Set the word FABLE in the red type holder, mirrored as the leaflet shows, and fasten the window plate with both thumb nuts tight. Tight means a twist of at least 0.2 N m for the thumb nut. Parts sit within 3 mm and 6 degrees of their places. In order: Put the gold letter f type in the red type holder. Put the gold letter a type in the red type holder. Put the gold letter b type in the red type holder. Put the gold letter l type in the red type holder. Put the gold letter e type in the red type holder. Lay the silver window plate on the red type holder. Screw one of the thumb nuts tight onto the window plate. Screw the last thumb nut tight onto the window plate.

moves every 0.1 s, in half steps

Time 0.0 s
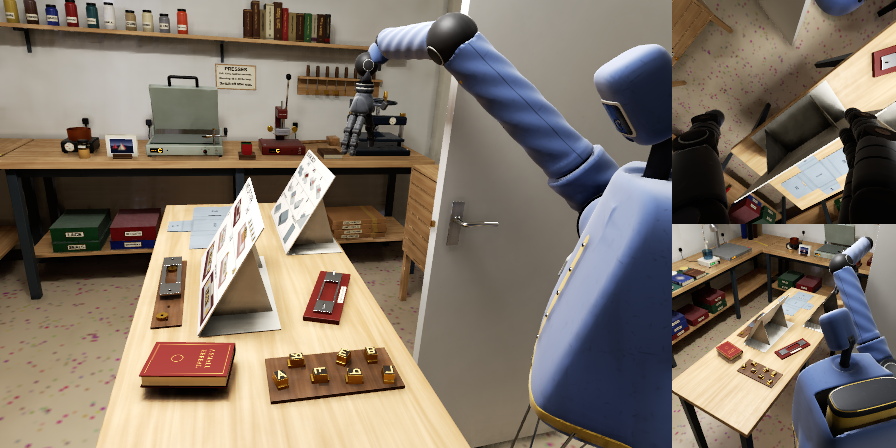C521 R525571640500600500452500412153t500408677i515590678m485590678e568487537

R501496496
R501494496
R500488497e499496513
R500478497e499486513
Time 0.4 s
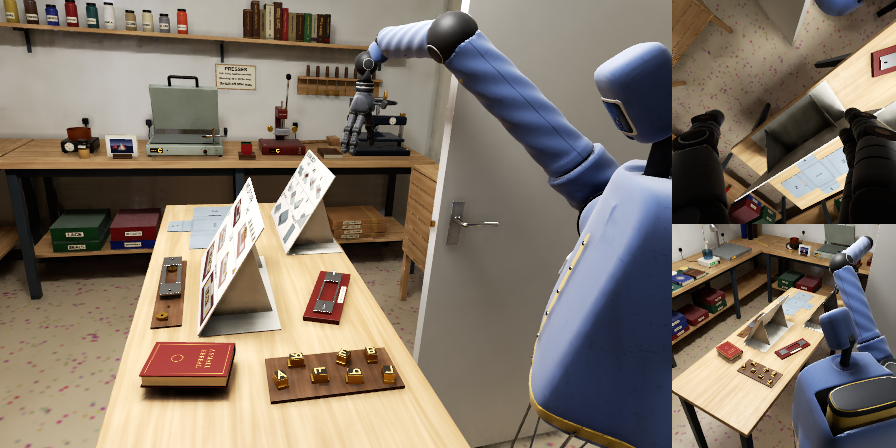C521 R525569640500600500452500412153t500408677i515590678m485590678e569486537

R501468496e499478513
R501460496e500472514
R503452497e503464514
R503446497e504460516
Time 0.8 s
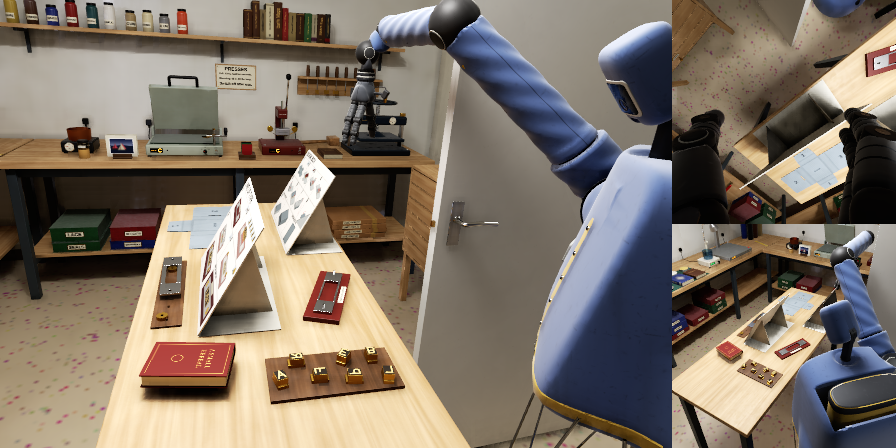C521 R525560640500600500452500412153t500408677i515590678m485590678e569478537

R501444496e504460516
R500452497e501464516
R500458497e500466514
R501458496e500466514
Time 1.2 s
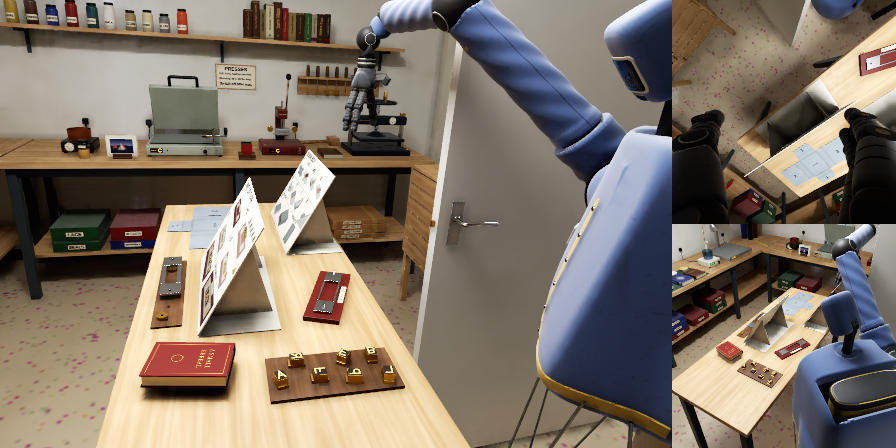C521 R525552640500600500452500412153t500408677i515590678m485590678e569468537

R501458496e499466513
R501452496e501464513
R501454496e500464514
R501456496e500464514
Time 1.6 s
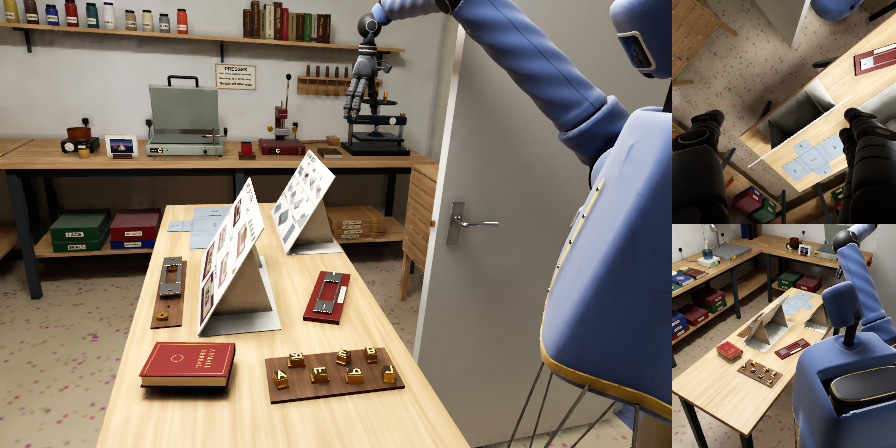C521 R525541640500600500452500412153t500408677i515590678m485590678e569459537

R501454496e500464514
R501456496e500466514
R501456496e500466514
R501456496e500466514
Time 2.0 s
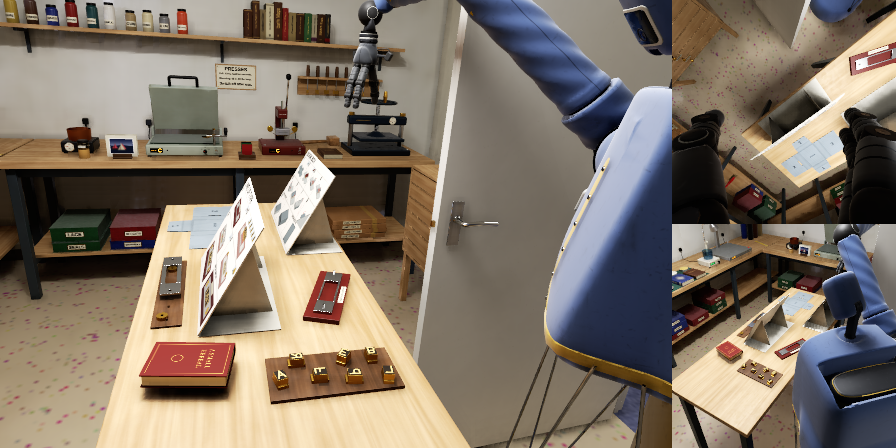C521 R525533640500600500452500412153t500408677i515590678m485590678e569450537

R501458496e500466514
R501458496e500468514
R501456496e500468514
R501456496e501466516
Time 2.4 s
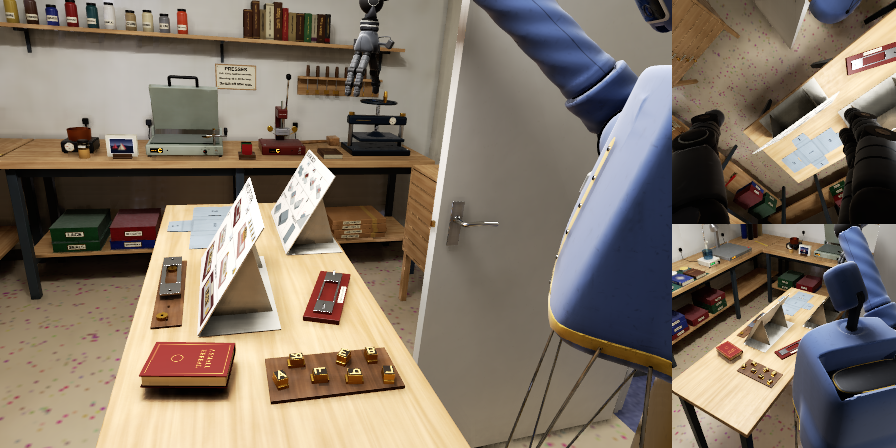C521 R525523640500600500452500412153t500408677i515590678m485590678e569441537

R501458496e499468516
R501458496e499468516
R501456496e501466516
R501458496e501466516
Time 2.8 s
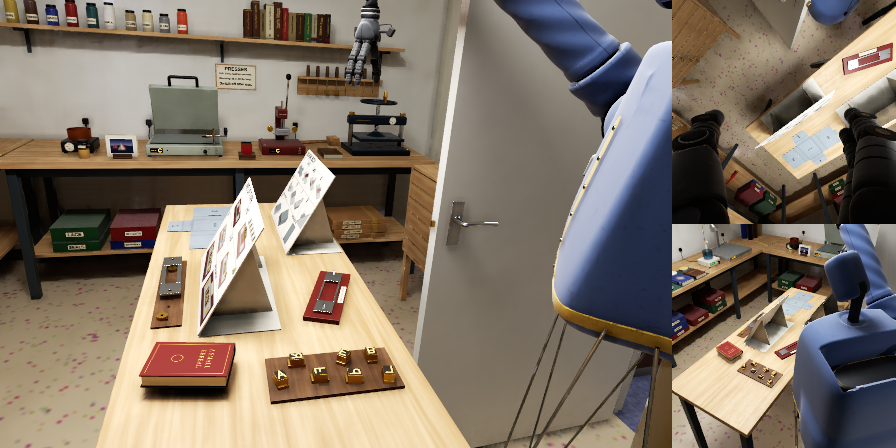C521 R525515640500600500452500412153t500408677i515590678m485590678e569432537

R501462496e499468516
R501468496e493472513
R501476496e496482513
R500488497e499496516
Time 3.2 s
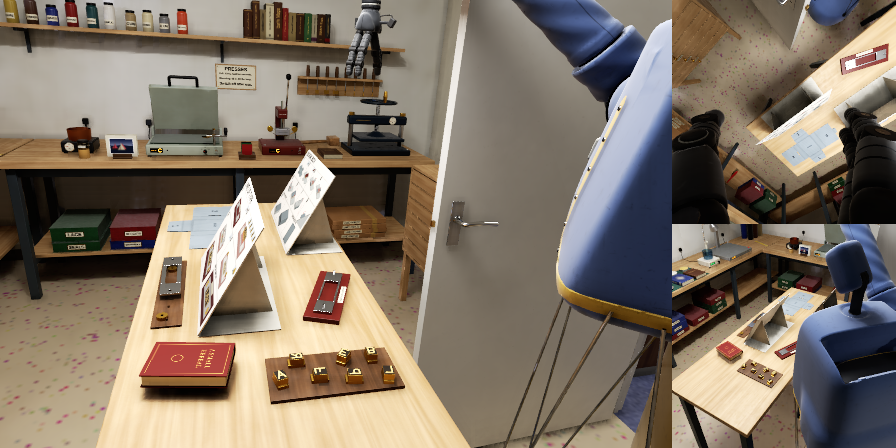C521 R525509640500600500452500412153t500408677i515590678m485590678e568425537

hold
hold
hold
R503494494
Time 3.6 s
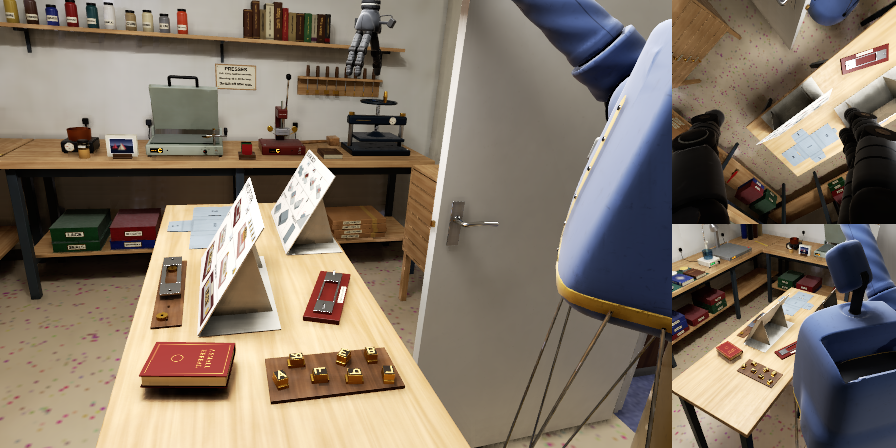C521 R525509641500600500452500412153t500408677i515590678m485590678e568425537

hold
B500500502
B499499506
B497497512
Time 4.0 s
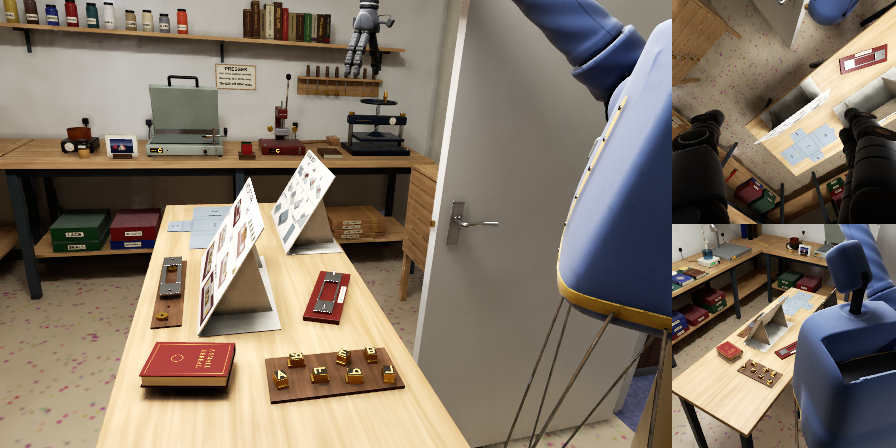C521 R523508639500600500453499412153t500408677i515590678m485590678e568424536

B496496519
B496494526
B494493532
B493492537
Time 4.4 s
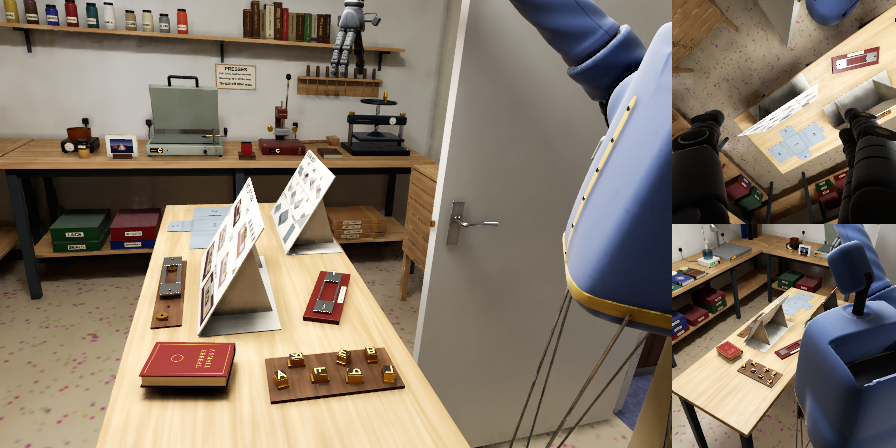C521 R510509628500600500461499408153t500408677i515590678m485590678e564424530

B492491543
B491489549
B490488554
B490487558
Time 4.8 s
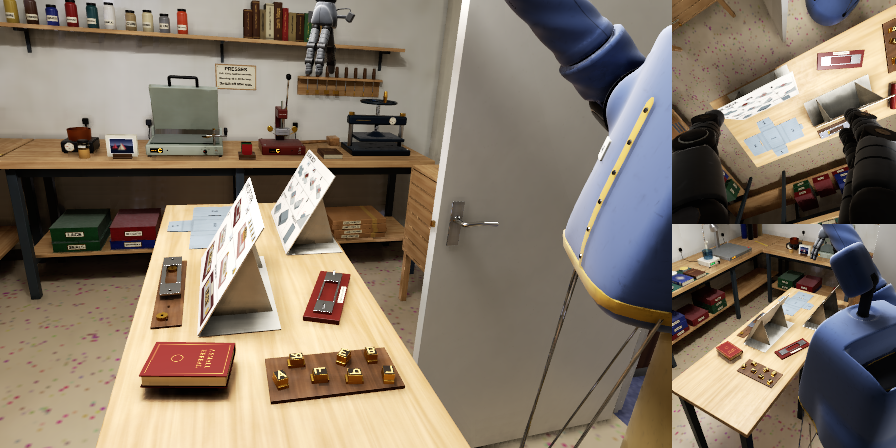C521 R488508605500600500476499403153t500408677i515590678m485590678e557424518

B489486562
B488485567
B488485571
B487484574
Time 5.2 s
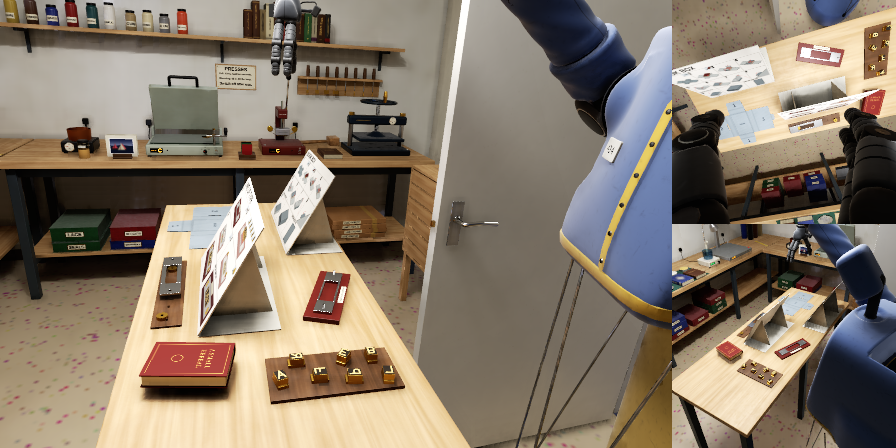C521 R464508570500600499496499400153t500408677i515590678m485590678e550424499

B486483576
B486482579
B486482581
B486482582
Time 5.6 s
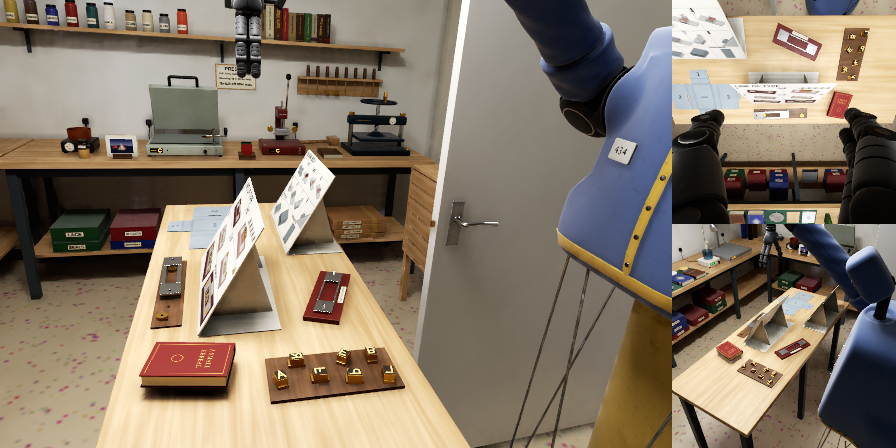C521 R447508523500600500521500402153t500408677i515590678m485590678e548424476

B486481583
B485481584
B485482584
B486482582
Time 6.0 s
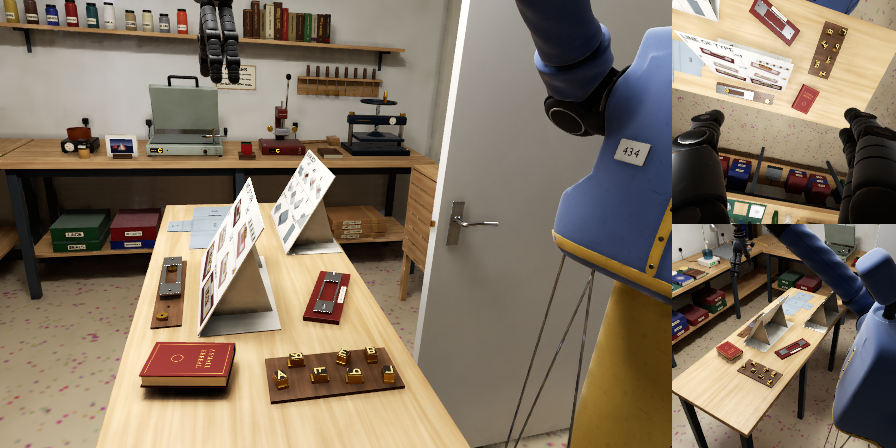C521 R442509478500600500543500409153t500408677i515590678m485590678e551424452

B486482581
B486482580
B486482578
B487483575
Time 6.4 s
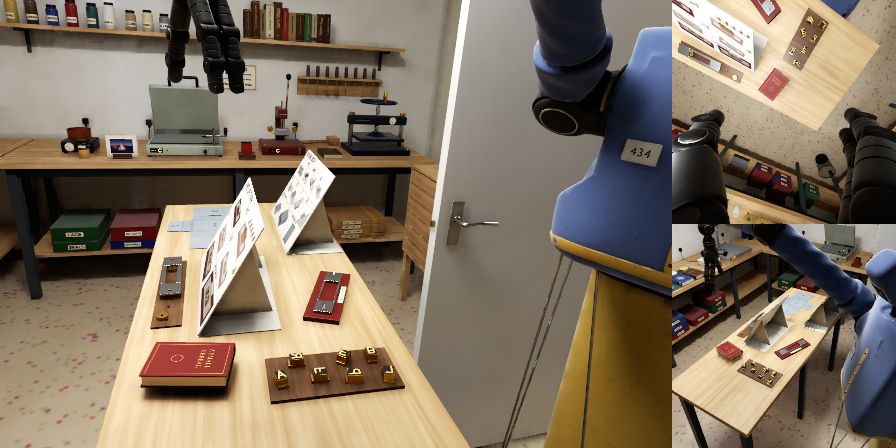C521 R449508423500600500566500425153t500408677i515590678m485590678e560424430

B488484572
B488485568
B488486564
B489487560
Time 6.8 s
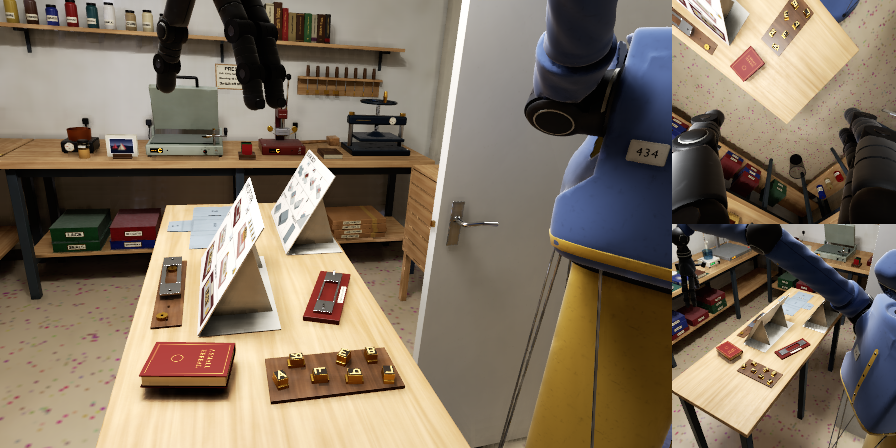C521 R463508388500600500578500438153t500408677i515590678m485590678e572424414

B490488556
B491489550
B492490545
B493491540
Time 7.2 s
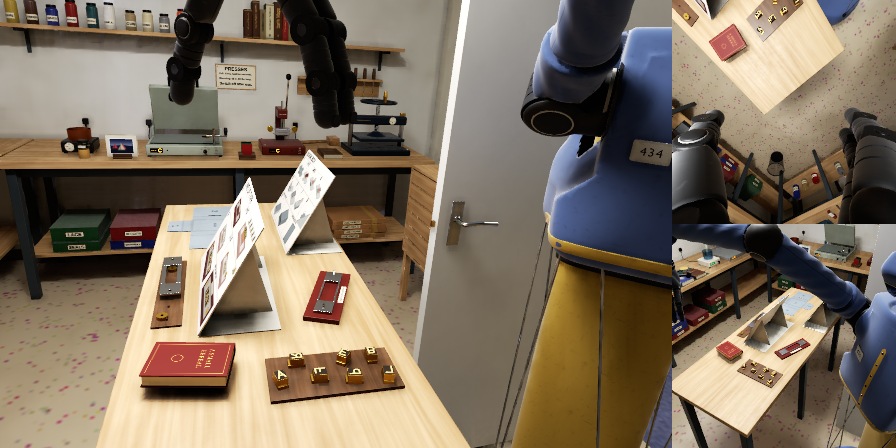C521 R479508361500600500587500451153t500408677i515590678m485590678e583424403

B494493534
B495494528
B496495522
B497497515
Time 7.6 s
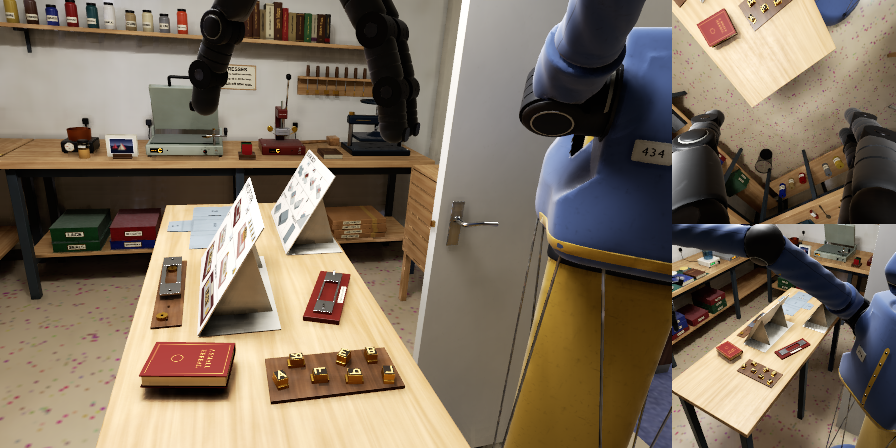C521 R491508345500600500592500460153t500408677i515590678m485590678e590424398

B498498509
hold
hold
hold
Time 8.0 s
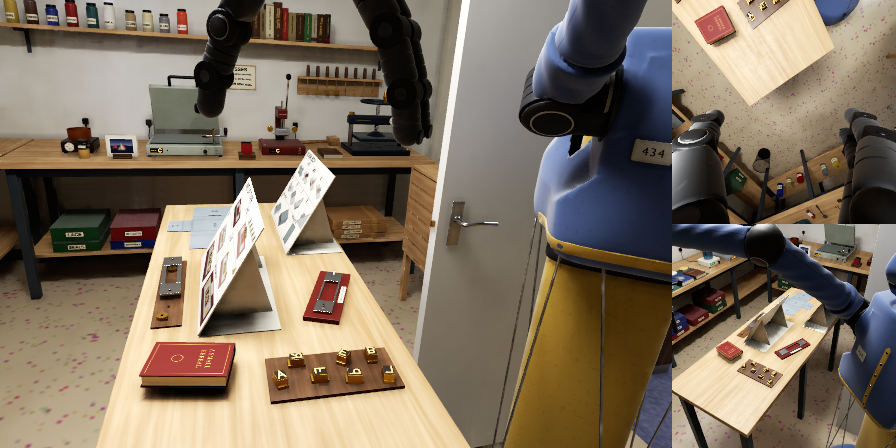C521 R492508344500600500592500461153t500408677i515590678m485590678e591424397

Re483494511
Re479476527
Re477466537
Re476468538
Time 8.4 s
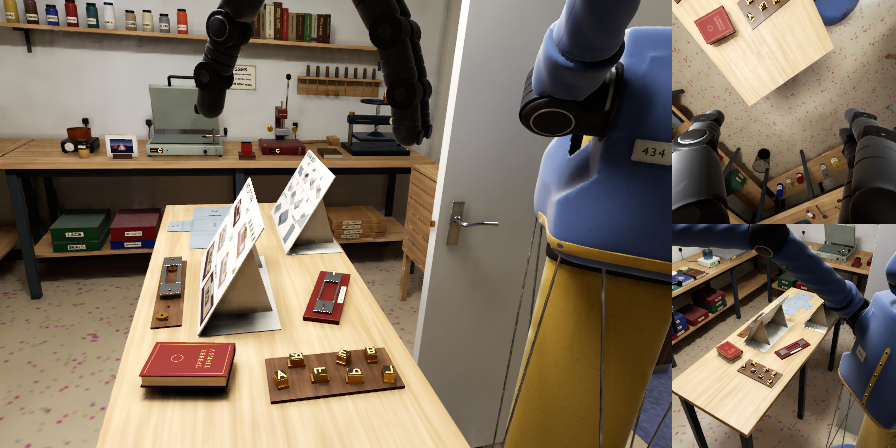C521 R492508344501600500592499461153t500408677i515590678m485590678e590419402

Re476472538
Re477474537
Re477474537
Re477476534
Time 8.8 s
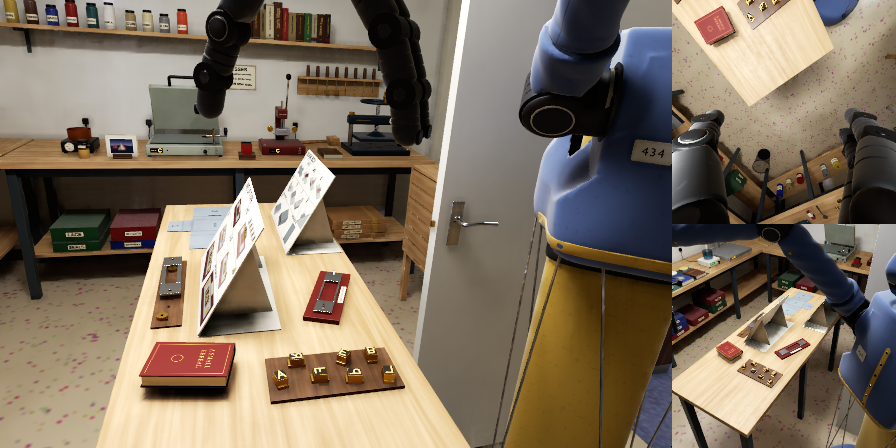C521 R492508344501600500592499461153t500408677i515590678m485590678e587411412

Re479480533
Re477482531
R504498507t500507500i500494500m500494500e483488523
R500506514t500512500i500488500m500488500
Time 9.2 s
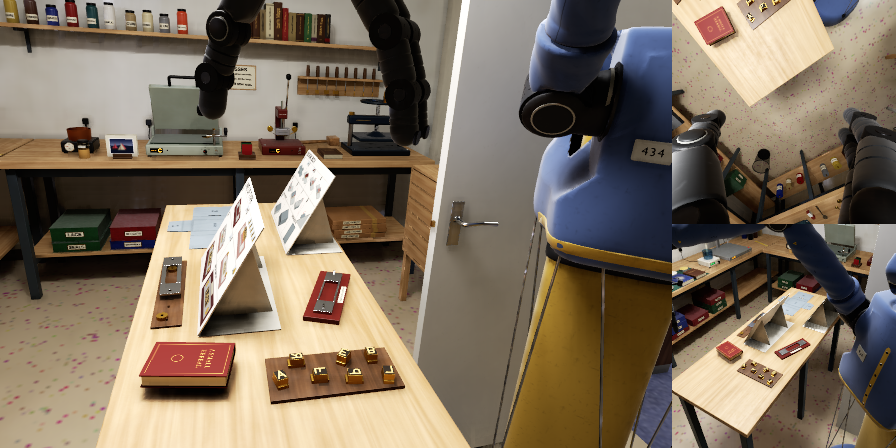C521 R492509345501600500592499461152t500412677i515586679m485586679e585406419

R494522528497496506500t500511500i500489500m500489500e517516475
R490546555493492510500t500509499i500490499m500490499e557534438
R490562578489490517500t500507500i500489500m500489500e583540428
R492572593482488524500t500506500i500489500m500489500
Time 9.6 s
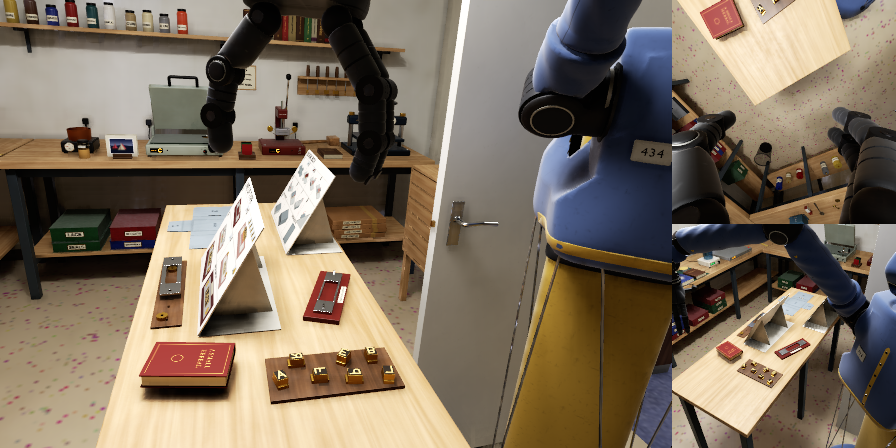C521 R489521357492599492594505466125t500425677i515572678m485572678e598410410

R493574600479486530500t500506500i500488500m500488500e576512472
R497550574484490524500t500507500i500489500m500489500e541498493
R499516533t500507500i500489500m500489500e511500497
R500502506t500508500i500488500m500488500e497506494
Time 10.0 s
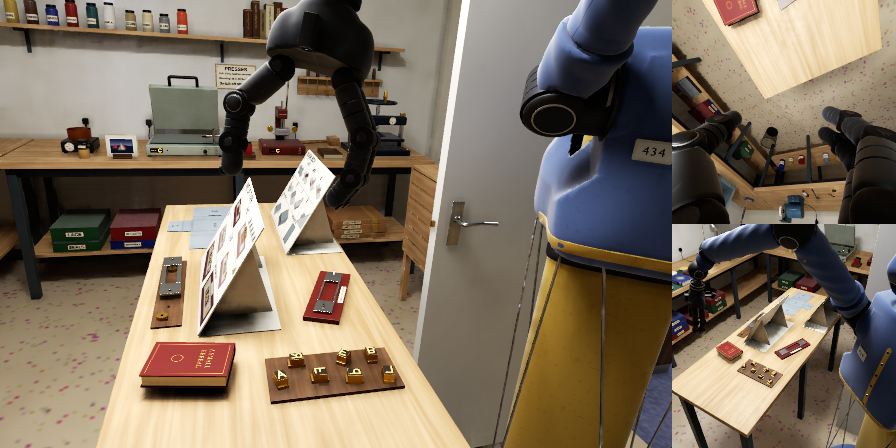C521 R488530370480596481595514471103t500433677i515558678m485558678e609410407

Rt500508500i500488500m500488500e496508493
Rt500509500i500488500m500488500
R506494500501500501500t500509500i500488500m500488500
Rt500509500i500488500m500488500
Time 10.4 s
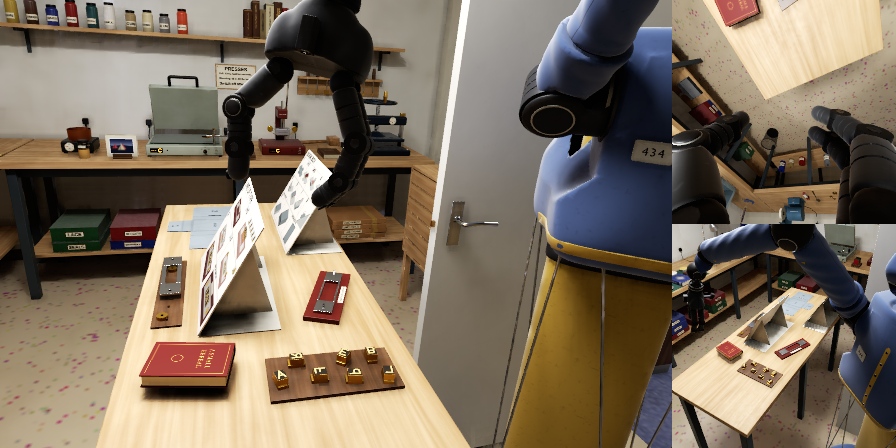C521 R487530369480596483595515471078t500443677i515543678m485544678e610411407

Rt500509500i500488500m500488500
Rt500511500i500488500m500488500
Rt500511500i500488500m500488500
Rt500512500i500494500m500494500
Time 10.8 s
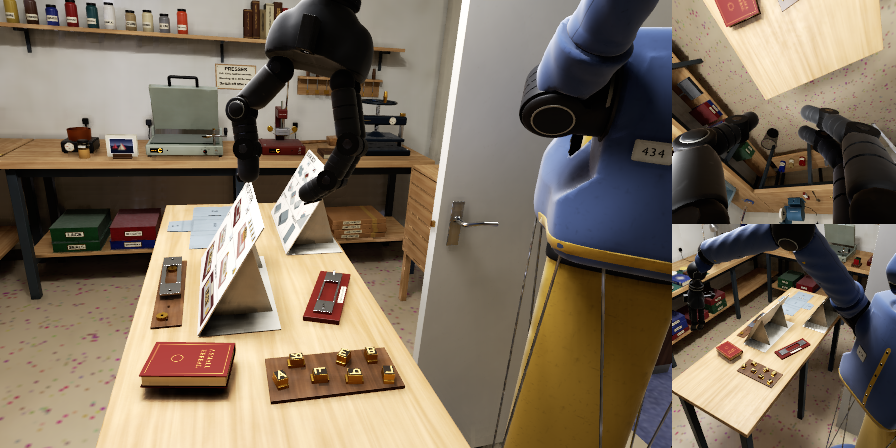C521 R487530369480596483595515471051t500456677i515529678m485529678e610411407

Rt500512500i500496500m500496500
Rt500513500i500498500m500498500
Rt500502499i500497499m500497499
Rt500508497i500492498m500492498
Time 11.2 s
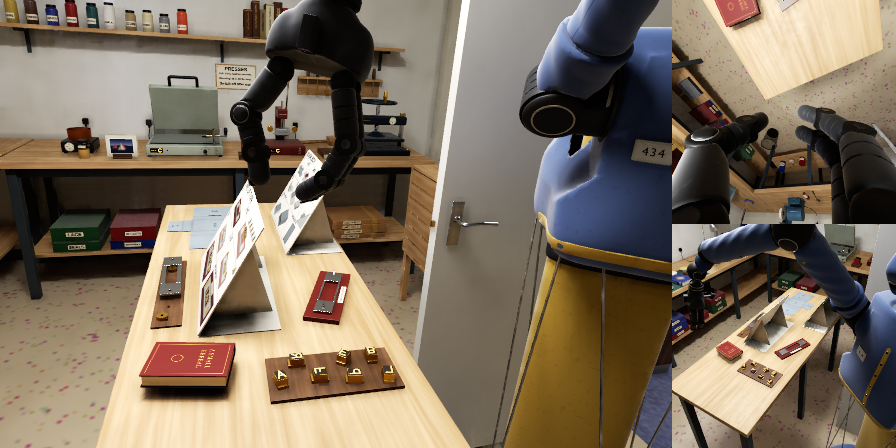C521 R487530369480596483595515471037t500467677i515526678m485526678e610411407

R504498504t500502500i500499500m500499500
R507506510t500510498i500495499m500495499e486496506
R511518523497498500500t500516496i500491497m500490497e482490513
R518538549492492497500t500501500i500501500m500501500e475490514
